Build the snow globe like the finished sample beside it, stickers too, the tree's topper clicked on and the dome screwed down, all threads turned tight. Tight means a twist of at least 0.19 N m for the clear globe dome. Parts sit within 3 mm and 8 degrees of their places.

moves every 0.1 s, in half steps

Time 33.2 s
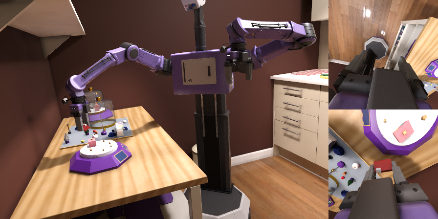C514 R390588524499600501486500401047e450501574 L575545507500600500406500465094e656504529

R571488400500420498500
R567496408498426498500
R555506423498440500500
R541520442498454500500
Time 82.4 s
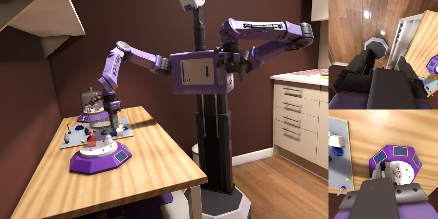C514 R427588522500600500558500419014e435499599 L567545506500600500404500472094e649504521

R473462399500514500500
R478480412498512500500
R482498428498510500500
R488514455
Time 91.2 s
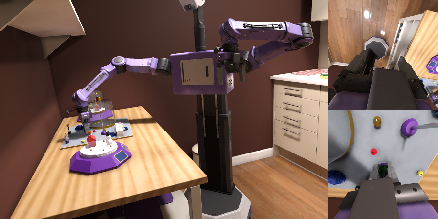C514 R369612585500600500550500414026e422519638 L567545506500600500404500472094e649504521

R530448455500528500500
R547444430500542500500e504464478
R560444411500552500500e506458460
R570448396500562500500e508452438
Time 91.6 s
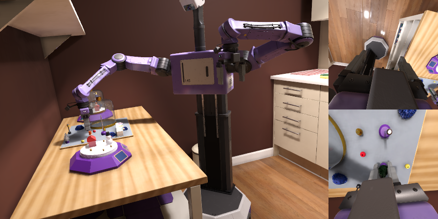C514 R375604576500600500532500405026e423514635 L567545506500600500404500472094e649504521

R577452386500566500500e515446427
R579454383500570500500e520446415
R579456383500570500500e526448410
R579456383500570498500e531456406
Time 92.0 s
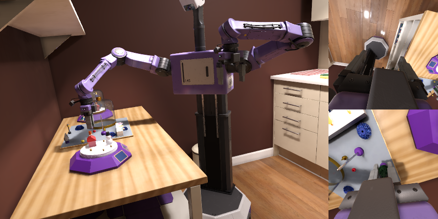C514 R385597559499600500500500400026e426505622 L567545506500600500404500472094e649504521

R579456381500570498500
R579454381498570498500
R579456381498570500500
R579456381500570500500
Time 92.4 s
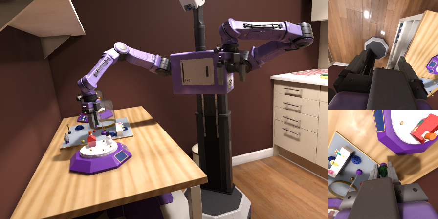C514 R398590540500600501461501408026e432498606 L567545506500600500404500472094e649504521

R579456381500570500500
R579458381500570500500
R579462381498570500500
R579476383498570500500
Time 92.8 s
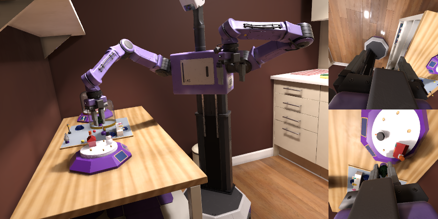C514 R410582521500600501429501430026e442497590 L567545506500600500404500472094e649504521

R576494388498566500500
R567526402500558500500
R556552417500548500500
R539574441498536500500
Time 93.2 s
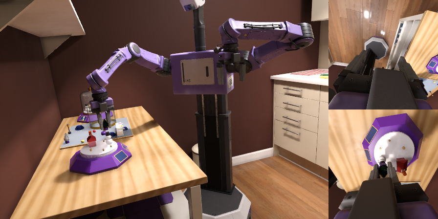C514 R423584502500600501407500462026e452504576 L567545506500600500404500472094e649504521

R526580460498524500500
R512572479498514500500
R505554490
R500534498
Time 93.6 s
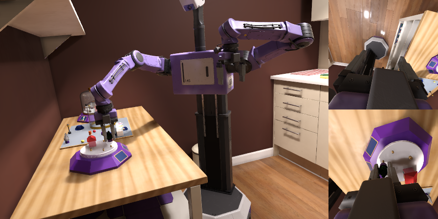C514 R427595496500600501404501473026e455513570 L567545506500600500404500472094e649504521

R500518500
hold
hold
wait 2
R498502500
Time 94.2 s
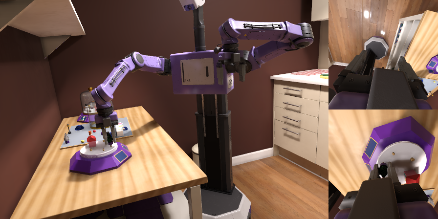C514 R427598496500600500404500473026e455515570 L567545506500600500404500472094e649504521

R498506500
R498510500
R500512500
R500512500
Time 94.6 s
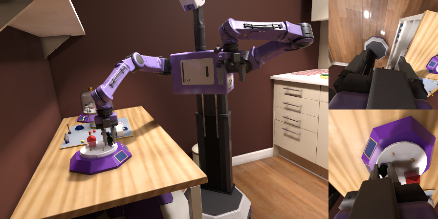C514 R427599496500600500404500473026e455516570 L567545506500600500404500472094e649504521

R500512500
R500512500
R500516500
hold
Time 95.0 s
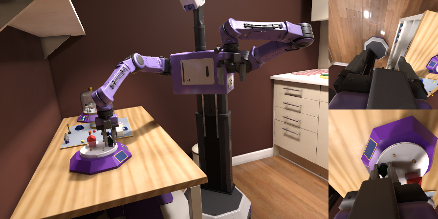C514 R427601496500600500404500473026e455517569 L567545506500600500404500472094e649504521

hold
hold
R500502502500500500510
hold
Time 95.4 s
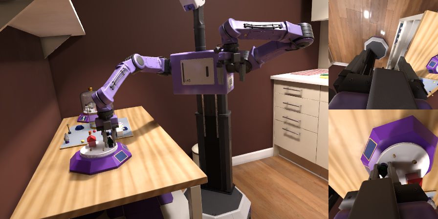C514 R427601496500600500404500473026e455517569 L567545506500600500404500472094e649504521

hold
hold
hold
hold
hold
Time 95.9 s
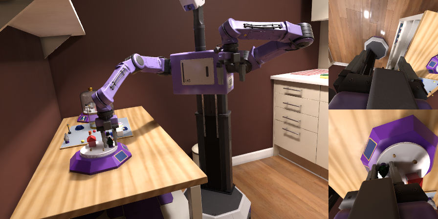C514 R427602496500600500404500473036e455517570 L567545506500600500404500472094e649504521

R498498500
R500494500
R500482500
R500470500
R498452502
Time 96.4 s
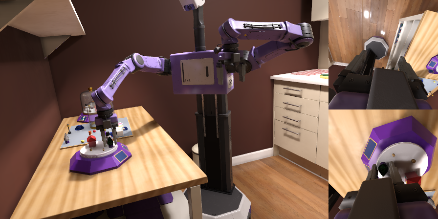C514 R427600496500600500404500473036e455516570 L567545506500600500404500472094e649504521

R495438506500502500510
R483424514498506500500
R470420525496510500500
R446428543492516497500e463440553
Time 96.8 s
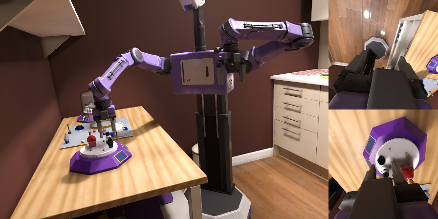C514 R425590497500600500403500475046e454508573 L567545506500600500404500472094e649504521

R424442559490522497500
R405462576486526497500
R392480587486530497500
R385496592484532499500
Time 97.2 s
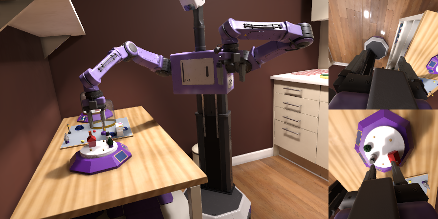C514 R410581509501600492401500489046e446499584 L567545506500600500404500472094e649504521

R381506596484534499500
R381512596484534501500
R379516595484534501500
R379518595484536503500
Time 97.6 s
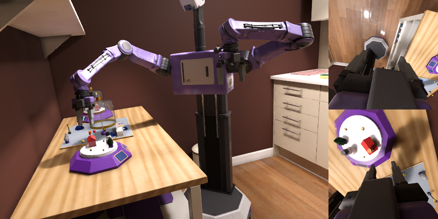C514 R391582524499598483400500508046e437497597 L567545506500600500404500472094e649504521

R377520595484536503500
R377518595484534505500
R377518597484534505500
R379520597485534507500
